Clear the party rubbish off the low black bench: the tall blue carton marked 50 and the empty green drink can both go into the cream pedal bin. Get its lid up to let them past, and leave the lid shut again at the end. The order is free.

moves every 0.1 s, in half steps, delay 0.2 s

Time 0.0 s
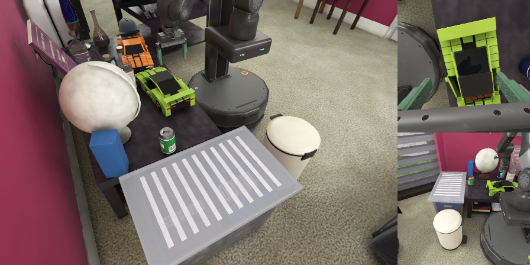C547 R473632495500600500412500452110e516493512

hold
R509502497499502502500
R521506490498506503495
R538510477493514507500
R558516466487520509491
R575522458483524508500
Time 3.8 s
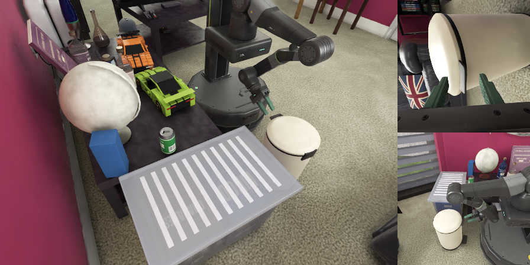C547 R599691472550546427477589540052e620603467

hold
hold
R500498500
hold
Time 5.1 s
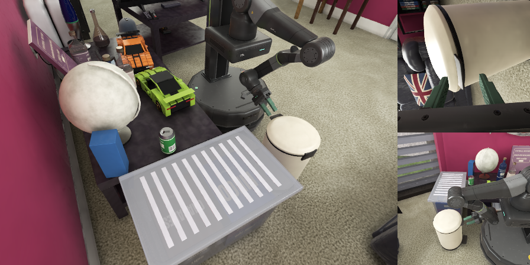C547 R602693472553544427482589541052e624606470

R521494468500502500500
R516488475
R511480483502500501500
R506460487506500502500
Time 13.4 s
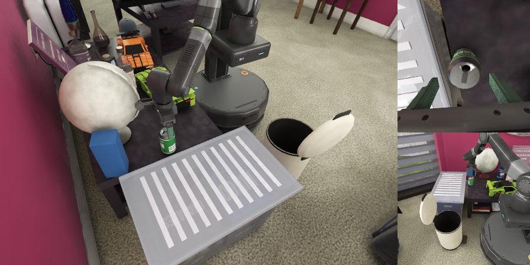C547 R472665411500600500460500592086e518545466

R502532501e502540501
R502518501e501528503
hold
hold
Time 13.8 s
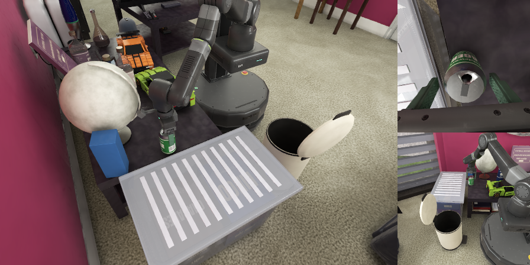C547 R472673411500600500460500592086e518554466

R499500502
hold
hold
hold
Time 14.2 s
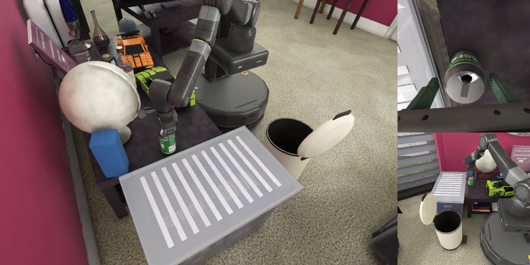C547 R472674411500600500460500592086e518555466

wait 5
R499498502500500500497
R498496503
hold
R499498502500500500497
R500498500
R500498500500500500497
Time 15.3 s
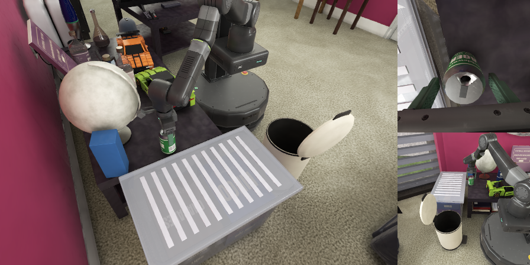C547 R472673412500600500460500592083e517555467

hold
R502498501500500500497
hold
R501498503499500502497
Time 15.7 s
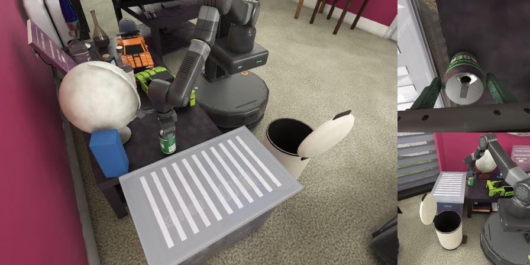C547 R472673412500600501460499592075e517556466

hold
R500498500498500499497
R500498500
R501498503500500500497
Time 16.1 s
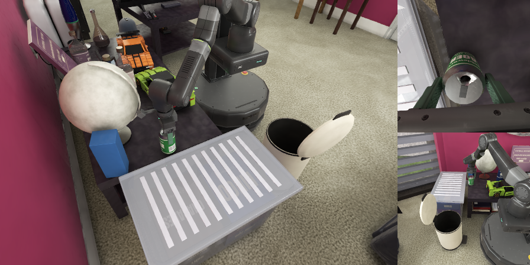C547 R472673412499600500460499592072e518555467

hold
R500498500500500500497
hold
R502498501500500500497
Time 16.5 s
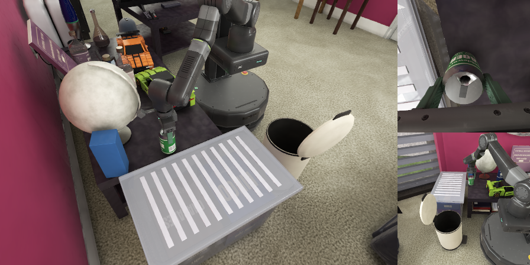C547 R472673412500600500460500592066e517555467

hold
hold
R499498502
hold
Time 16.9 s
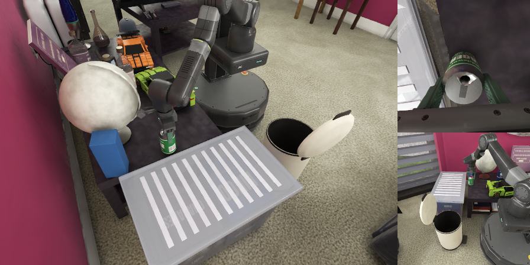C547 R472673412500600500460500592063e518555467

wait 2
R502484501
R506464502500502500500
R508438503
R509416504500504500500
R512402503500504500500
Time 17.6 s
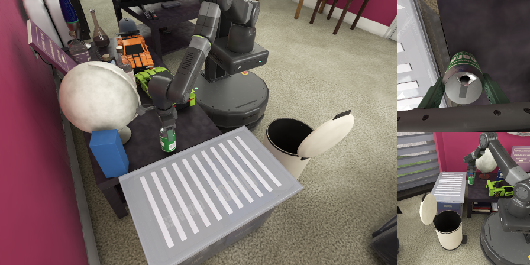C547 R472668412500600500461500592063e518553467

R515396503500504500500
R517394504500506500500
R525396506500508500500
R544414509500510500500
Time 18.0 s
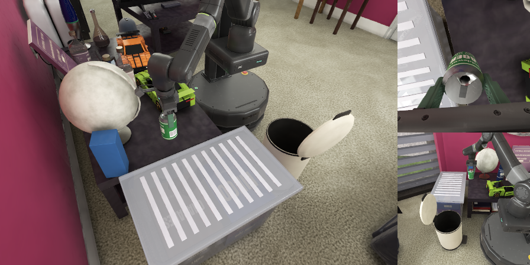C547 R475647412500600500464500593063e522540473

R565434513500514500500
R585462519500518500500
R600484522500520500500
R605500522501522498500
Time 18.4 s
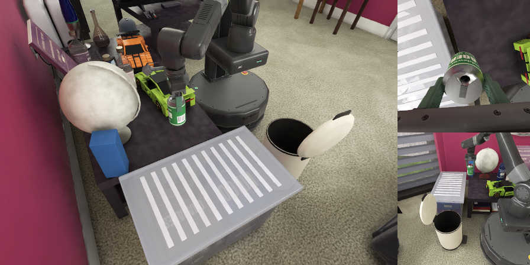C547 R489630415500600500474500597063e533524482

R603506521501520498500
R603514521500518500500
R603524521500516500500
R599532521500514500500
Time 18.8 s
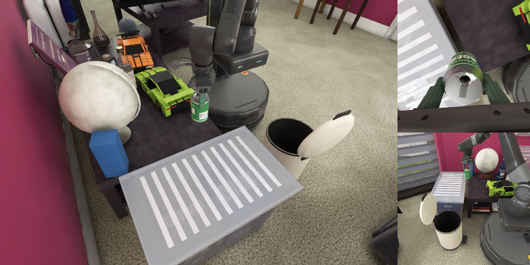C547 R509631419500600501488499599063e542518485

R596538521500512500500
R596540521498512499500
R594542520498510499500
R595542518501510498500
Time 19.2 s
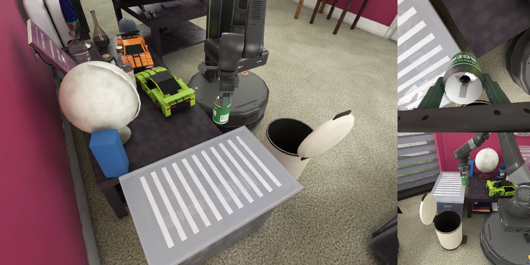C547 R533640424499600500499500600063e555516486

R597540519501510498500
R597538519498508499500
R597536522498508499500
R597534522500508500500
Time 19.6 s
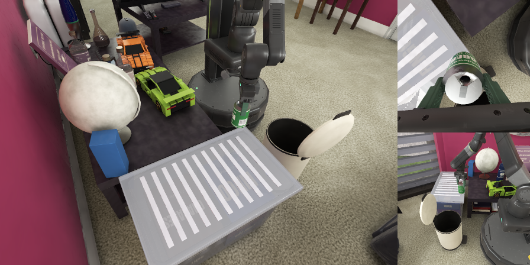C547 R551648428500600500506500600063e564517484

R599530521500508500500
R601528520500506500500
R600528522501506498500
R600528522499506497500
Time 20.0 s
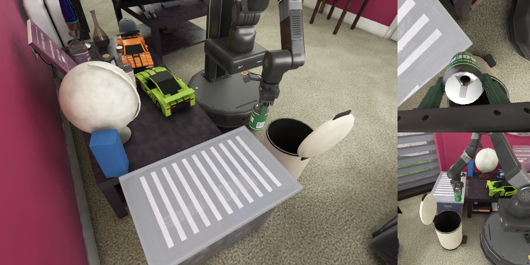C547 R573656432499600500512500599063e577519483

R599526521498506499500
R594524520500506500500
R585522516500506500500
R563516512
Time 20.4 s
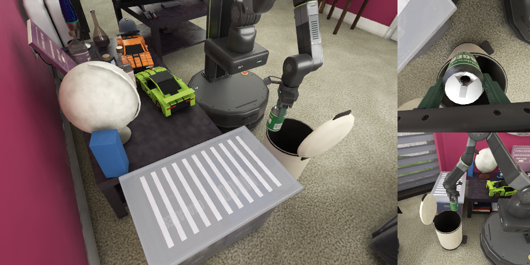C547 R597663437499600500517500599063e594524484

R540510509499504497500
R518504505
hold
hold
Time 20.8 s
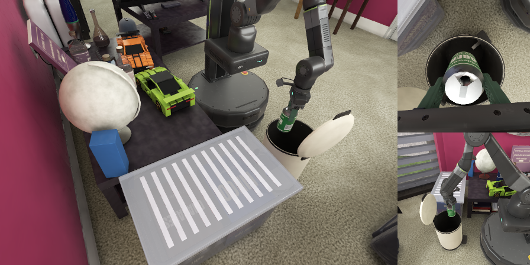C547 R607665439500600500520500598063e600526485

hold
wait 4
R500514500
R500530500
R499554502
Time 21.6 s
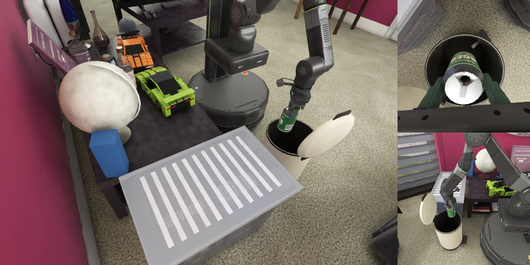C547 R607667439500600500520500598063e601527484

R500572500
R500588500
R499596502
R499600502
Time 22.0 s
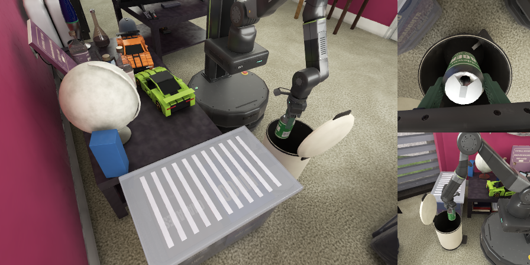C547 R607679439500600500520500598063e604534479

R500600500
R500598500
R499598502
R500600500
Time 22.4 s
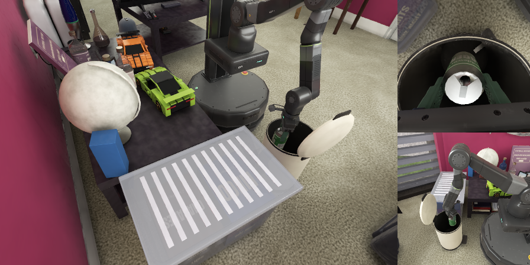C547 R607704439500600500520499598063e610557467

R500600500
R500598500
R500598500
R500598500
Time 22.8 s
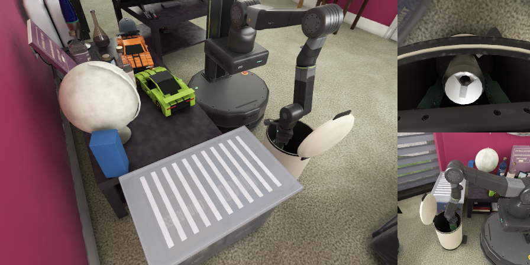C547 R607724439500600501520499598063e612573463

R500592500
R500578500
R500560500
R500540500
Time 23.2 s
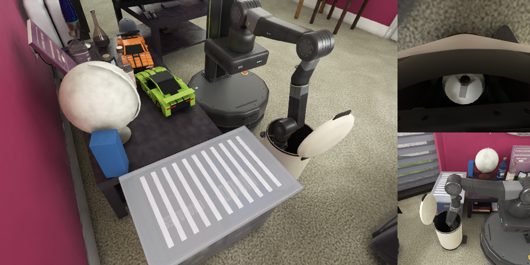C547 R607745439500600501520499598063e614594460

R500526500
R500512500
hold
hold
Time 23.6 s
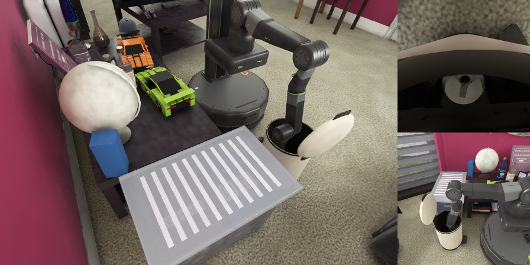C547 R607754439500600500520500598063e614605460

R501498503500500500521
hold
R500500500
hold
hold
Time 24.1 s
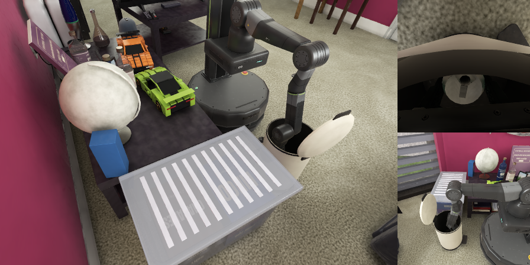C547 R607754439500600500520500598063e614605460

hold
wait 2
R500482500
R500460500
R500434500
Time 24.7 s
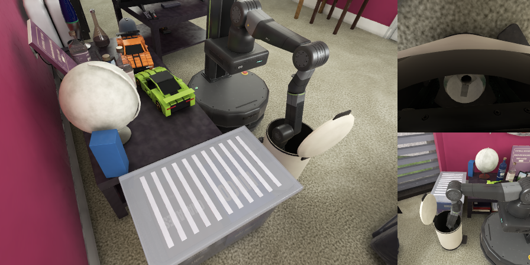C547 R607754439500600500520500598084e614605460

R500414500
R500398500
R500390500
R500388500500498500500
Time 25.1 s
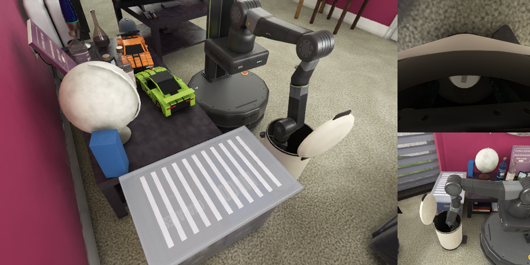C547 R607741439500600500520500598084e614592460

R500388500500496500500
R499388502502492501500
R499390502502490501500
R500390500500488500500
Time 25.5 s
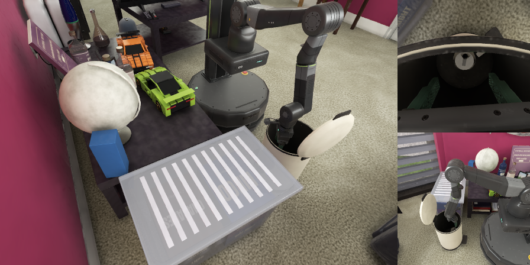C547 R607717439501600500518500598084e612569464

R498390499500486500500
R489390495499488502500
R478392493499488502500
R463398488496488502500
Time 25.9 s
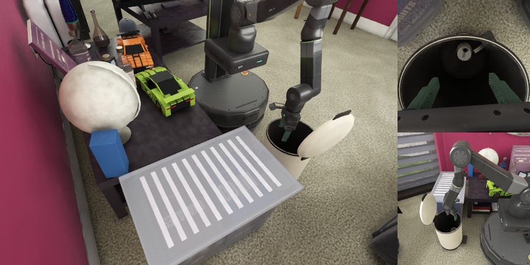C547 R607692439500600500509500600084e607547472

R445408482493488503500
R425424476492490505500
R412442470491492506500
R403460466490494508500
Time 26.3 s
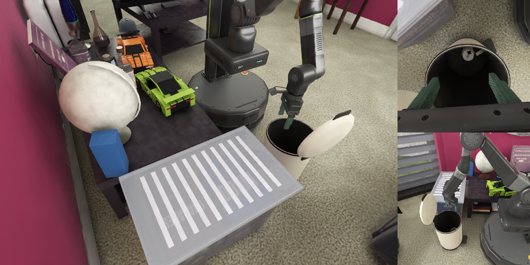C547 R599670436499600497500503600084e597529480

R396472466491496511500
R394482465491498511500
R393488462491498511500
R392490464491496513500
